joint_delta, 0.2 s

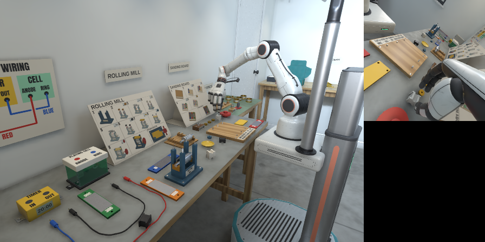R joints 18 34 85 -1 104 -167, 579 -58 82, -1 4 -100, -27 96 4, 39, tips 21 36 177, 34 96 178, 9 97 178, -14 57 94, -31 55 85. Torso joints 498. Base. Camera -262 1239 527, 64 -69 -33, -73 -68 0

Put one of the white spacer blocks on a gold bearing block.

R498503518515473505499t500500500m500500500r500500500l500500500 B500500500
